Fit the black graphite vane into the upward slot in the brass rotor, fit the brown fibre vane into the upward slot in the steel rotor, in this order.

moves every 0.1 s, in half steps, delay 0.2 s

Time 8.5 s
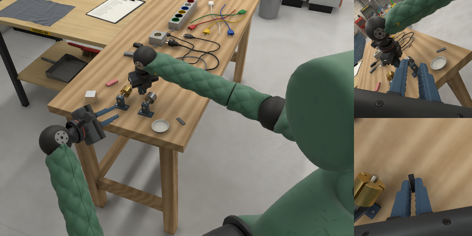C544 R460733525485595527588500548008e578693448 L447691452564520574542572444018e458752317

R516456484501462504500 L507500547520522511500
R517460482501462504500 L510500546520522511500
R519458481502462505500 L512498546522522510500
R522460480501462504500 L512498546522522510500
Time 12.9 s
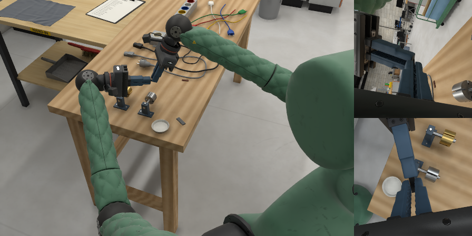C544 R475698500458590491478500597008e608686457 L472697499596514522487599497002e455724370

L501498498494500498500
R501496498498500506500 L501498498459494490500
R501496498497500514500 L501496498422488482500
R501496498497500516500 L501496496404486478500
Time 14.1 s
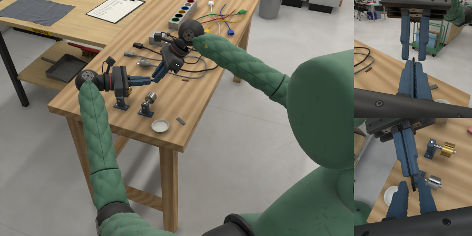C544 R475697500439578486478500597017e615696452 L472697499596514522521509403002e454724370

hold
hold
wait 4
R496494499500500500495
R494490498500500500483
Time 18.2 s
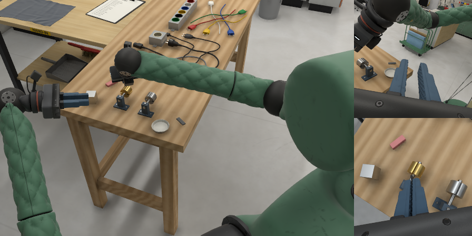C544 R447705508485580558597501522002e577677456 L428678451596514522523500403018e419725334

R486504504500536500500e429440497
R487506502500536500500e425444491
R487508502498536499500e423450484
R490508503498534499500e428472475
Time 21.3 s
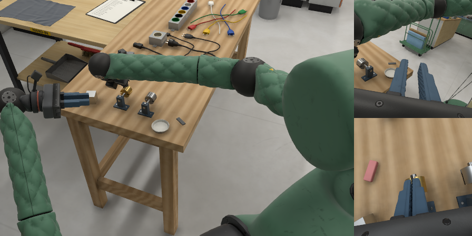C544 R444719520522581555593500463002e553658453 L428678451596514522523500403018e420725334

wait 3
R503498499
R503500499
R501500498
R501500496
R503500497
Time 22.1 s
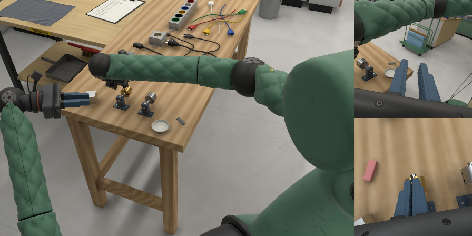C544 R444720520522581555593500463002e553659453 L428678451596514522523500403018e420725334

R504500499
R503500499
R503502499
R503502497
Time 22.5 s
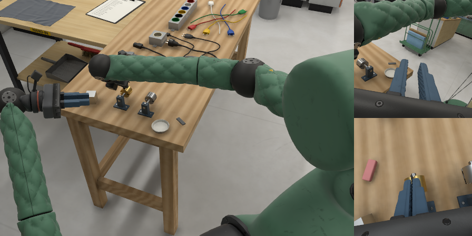C544 R444721520522581555593500463002e553659453 L428678451596514522523500403018e420725334

R503496497
hold
hold
hold
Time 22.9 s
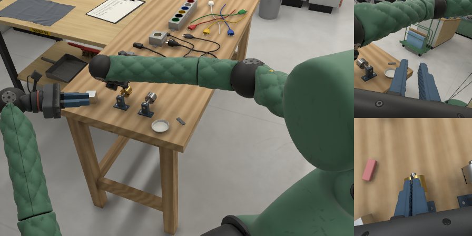C544 R444721520522581555593500463002e553659452 L428678451596514522523500403018e420725334

hold
hold
R503498499
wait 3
R505500498
hold
hold
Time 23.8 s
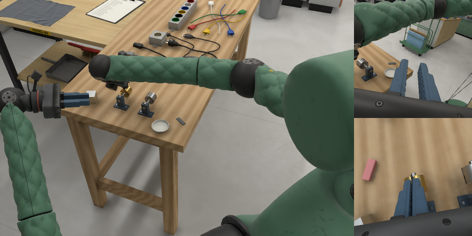C544 R444721520522581555593500463002e553659452 L428678451596514522523500403018e420725334

R507500498
hold
hold
hold
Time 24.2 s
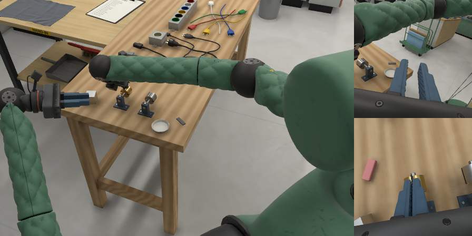C544 R444721520522581555593500463002e554659453 L428678451596514522523500403018e420725334

R503498499
hold
hold
hold
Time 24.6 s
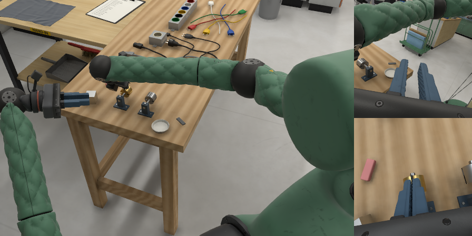C544 R444722520522581555593500463002e554660453 L428678451596514522523500403018e420725334

R503498499495500502500
R503498499492500506500
R503498497490500505500
R503498497492500504500
R503498499
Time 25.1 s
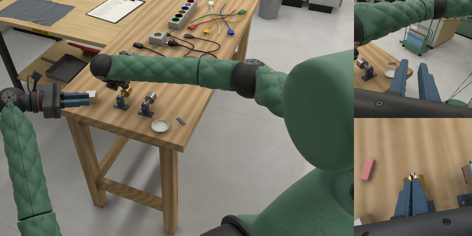C544 R445722520521583552593500463002e554660453 L428678451596514522523500403018e420725334

hold
hold
R503498499498500499516
hold
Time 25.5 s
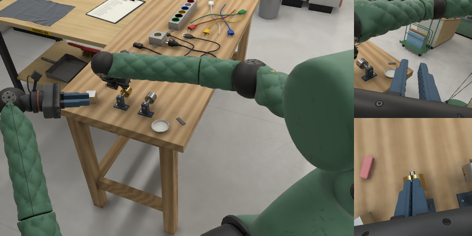C544 R444722520519585549593500463002e554660453 L428678451596514522523500403018e419725334

hold
hold
hold
hold
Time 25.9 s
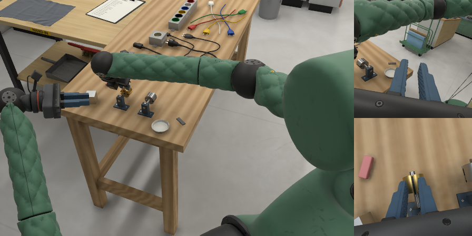C544 R444722520520585548593500463018e554660453 L428678451596514522523500403018e420725334

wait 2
R503490497500500500482
R501482496
R499478489499500502500
R498482482
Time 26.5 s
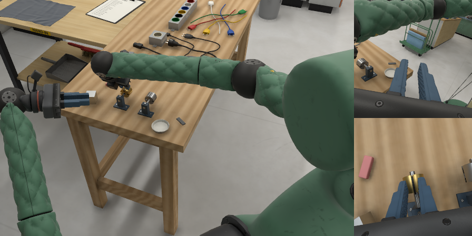C544 R444722520520585548593500463012e554660453 L428678451596514522523500403018e419725334

R496494482497500501500
R497508484
R499516489
R502514494
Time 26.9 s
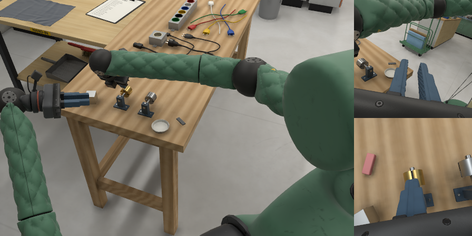C544 R443719517519586548593500463000e554659453 L428678451596514522523500403018e419725334

R503508497499500502500
R503502499
hold
hold
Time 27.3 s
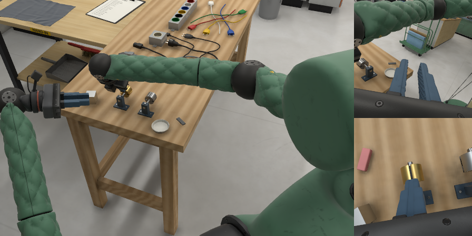C544 R443723516519586547593500463000e554661452 L428678451596514522523500403018e420725334

hold
R503498499
R504498501
R506496502
hold
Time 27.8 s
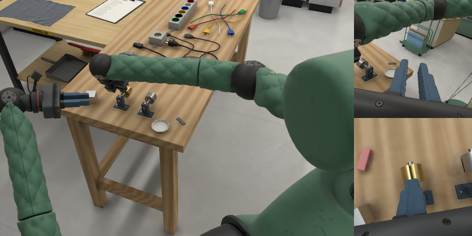C544 R443723516519586547593500463000e554661452 L428678451596514522523500403018e419725334

R504496501
R503496503
hold
R504498501
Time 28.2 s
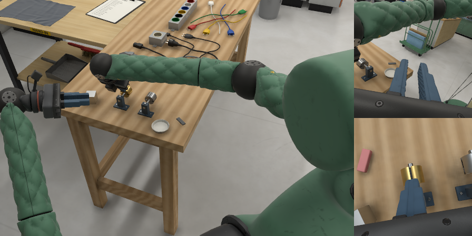C544 R443723517519586547593500463000e554661453 L428678451596514522523500403018e419725334

R504498501
R506498502
R505496498
R503498497
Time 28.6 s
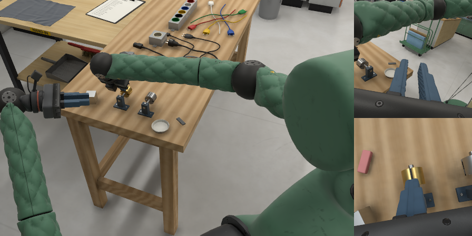C544 R443723518519586547593500463000e554661452 L428678451596514522523500403018e419725334

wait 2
R503496499
hold
R503496499500500500518
R503492499
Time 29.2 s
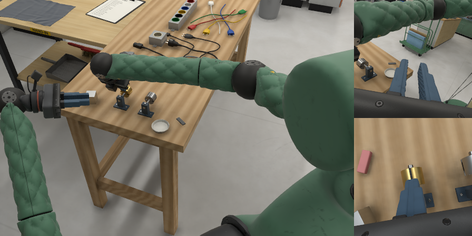C544 R443723517519586547593500463000e554661453 L428678451596514522523500403018e420725334

R503484499
R505478504
R507482511
R509488511
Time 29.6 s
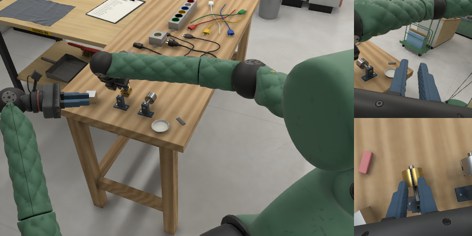C544 R444721518519586547593500463018e554660453 L428678451596514522523500403018e419725334

R508494507
R505496504
hold
hold
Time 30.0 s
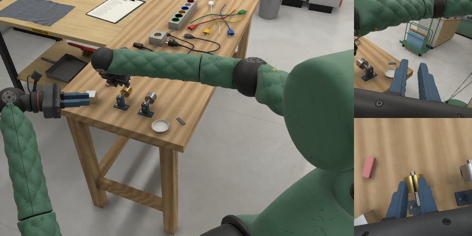C544 R444720520519586547593500463018e555659453 L428678451596514522523500403018e419725334

R506494500500500500497
R516476503500500500497
R529458508500498500500
R540458514500486500500
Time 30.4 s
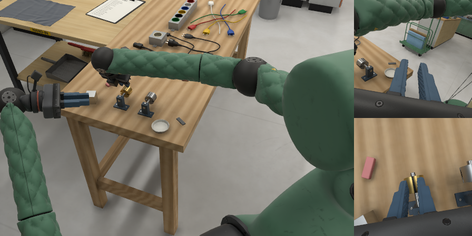C544 R445719520519586547593500463015e555659453 L428678451596514522523500403018e419725334

R547466518500474500500
R550476521500466500500
R550482521499462502500
R552488522499462502500
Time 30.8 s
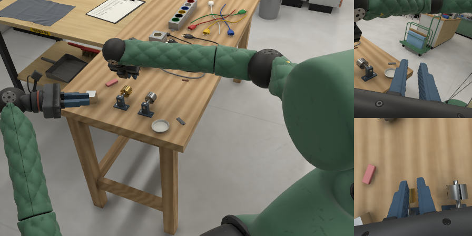C544 R453711524512586549597500476015e567656459 L428678451596514523523500403018e420725334

R552490522500462500500
R554492521500462500500
R554494521500462500500
R554496521498462499500
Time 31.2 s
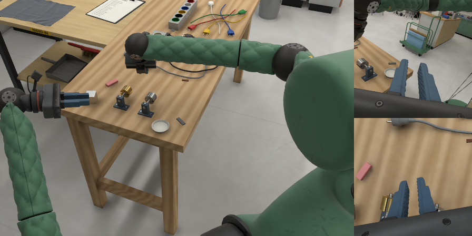C544 R464709529497586551600500505015e586655465 L428678451596514523523500403018e419725334

R554498521498462499500
R552500520500462500500
R552502520499462502500
R552502520499462502500
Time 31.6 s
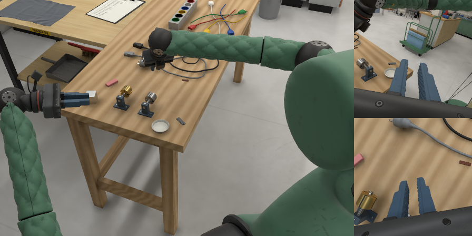C544 R476709534483586548594499534015e604654468 L428678451596514522523500403018e419725334

R554504521500460500500
R552506520500460500500
R552510522499462502500
R552512520499462502500
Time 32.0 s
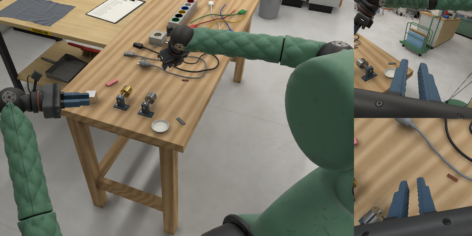C544 R487711538470586541580500560015e619655468 L428678451596514523523500403018e419725333

R552514520500462500500
R549516519500462500500
R549522519502462501500
R546528520500462500500
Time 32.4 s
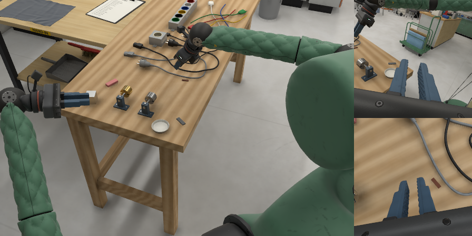C544 R498714543460586530559500580015e631656466 L428678451596514523523500403018e419725333

R540532518499462502500
R531534515499464502500
R525538513500468500500
R511540510502478501500
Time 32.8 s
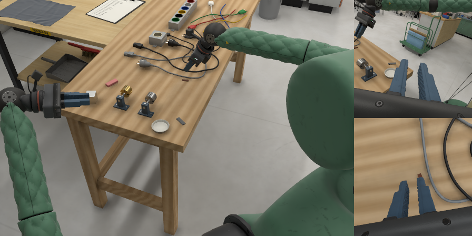C544 R508722548451586515531500595015e637661464 L428678452596514522523500403018e419725334

R503542510502488501500
R496534505501494498500
R495522502
hold
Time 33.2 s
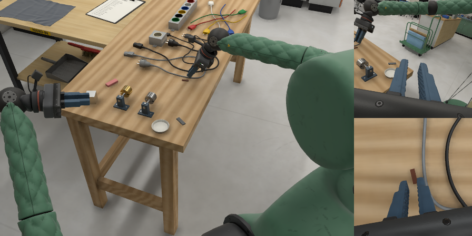C544 R509731550450586510520500598015e635665464 L428678452596514522523500403018e419725334

hold
R501496498
hold
hold
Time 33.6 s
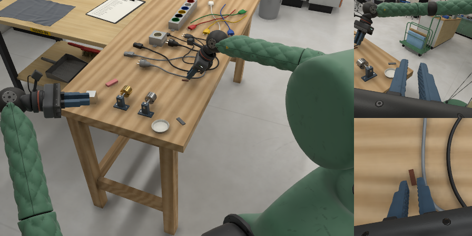C544 R509733551450586510519500598015e633666463 L428678451596514522523500403018e419725334

hold
R494500498
R490506499
R488510498500498500500
R492510499
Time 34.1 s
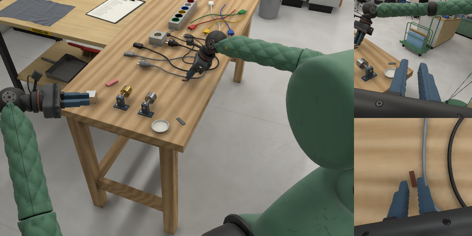C544 R507734551450586510519500598015e632667464 L428678451596514522523500403018e419725333

R494508498
R499508497
R501504498
R501502498
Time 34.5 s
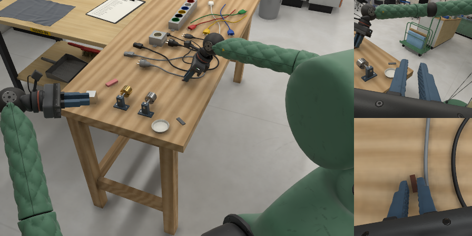C544 R505736551450586509518500598015e629668464 L428678452596514522523500403018e419725334

R501502498
hold
hold
hold
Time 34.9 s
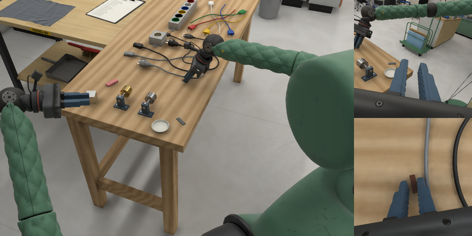C544 R505738551450586510518500598015e628669463 L428678451596514522523500403018e419725333

hold
R501500498500500500492
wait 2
R503500499500500500497
R503494499 L507498504504500501500
R503484497 L514502515512502502500
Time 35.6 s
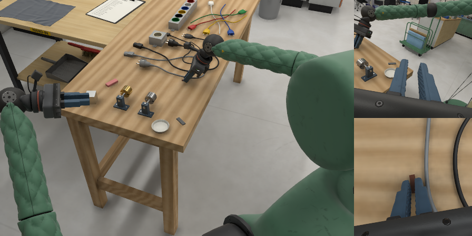C544 R505738551450586509518500598008e628669463 L428678451596514522523500403018e419725334

R500470494501498503500 L520504528522504503500
R501460490501496503500 L528506537530506506500
R501456484499494502500 L532508543533506507500
R498454480499492502500 L535510546535506508500
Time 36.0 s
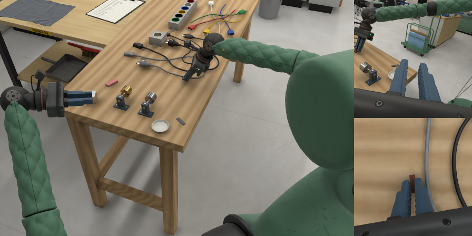C544 R505734550449586509517500598008e630667464 L431679456597513522520512403018e423725339

R497456478501492504500 L535510546535506508500
R496456473501492504500 L537510546535508508500
R498460470499492504500e497492503 L535510546535506508500
R498462470499492504500 L535512546536506506500
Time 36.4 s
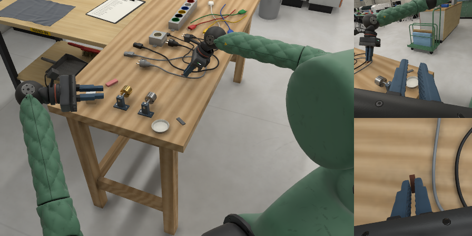C544 R505726547448585507513500599008e633665464 L438682465597513521515536408018e428725346

R496462469501492504500 L535512546536506506500
R495462466501492504500 L536508544537506508500
R495464465501492503500 L538510545537506508500
R495466465499492502500 L536510544535506508500
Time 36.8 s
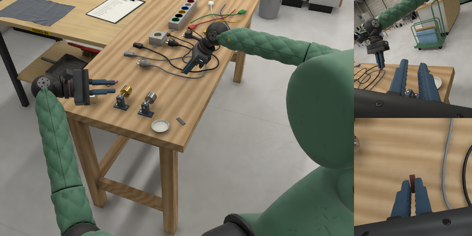C544 R504718540445583504507500600008e638662464 L446685476598512519508560420018e434724355

R491466463499492504500 L538510543535506508500
R491468463501492504500 L536512542536506506500
R491468463501490504500 L538512543536506506500
R490468463499490504500 L539510541535506508500
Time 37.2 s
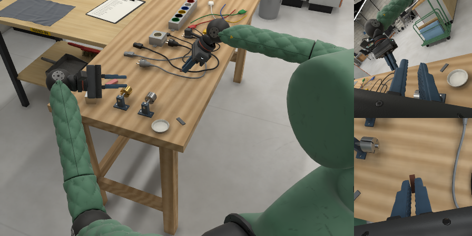C544 R503711533443582500501500600008e641660464 L454688486598513517500580440018e440721363

R490468461499492502500 L540510539537506508500
R488470460501492503500 L540510539537506508500
R486472461501492504500 L540510537535506508500
R484474461499492504500 L543510536535506508500
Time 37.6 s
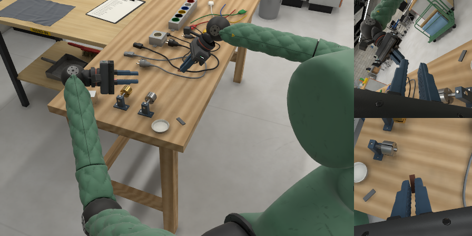C544 R501705525441580496494500600008e644659463 L463691496598513516493593465018e446719371

R481474462499492504500 L547512537532506507500
R479478468499494502500 L549510536524504504500
R478482471499496502500 L555510531516502503500
R478486478 L552510526
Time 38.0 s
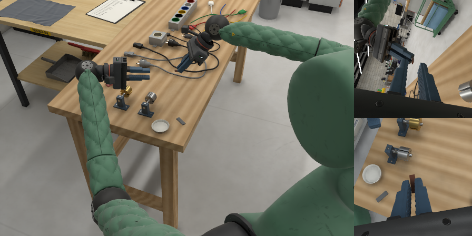C544 R498700517439579493488500599008e644659463 L473694505598514514487599491018e452715378

R484490484 L545504517502500501500
R488494492 L529502508
R491496495 L516500501
L507498498
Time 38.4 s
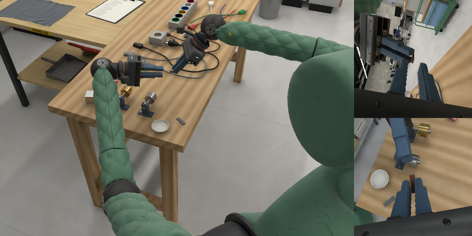C544 R493698513438578491487500599008e642659464 L484697511598514514486599498018e458714382

hold
hold
hold
hold
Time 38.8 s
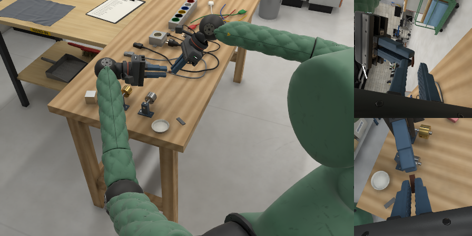C544 R492697513438578491487500599008e642659464 L486697512598514514486599498018e459714382

hold
R496496494 L495496496
L494496494
hold
R499498497
hold
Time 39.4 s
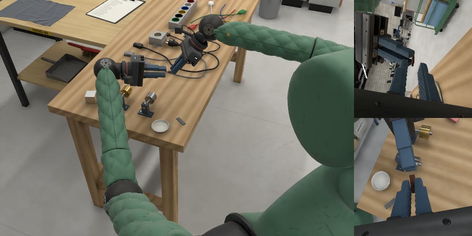C544 R492697512438578491487500599008e641659464 L486697512598514514486599498018e459715382

hold
L504498499
L511498499
L515500501
L513500500
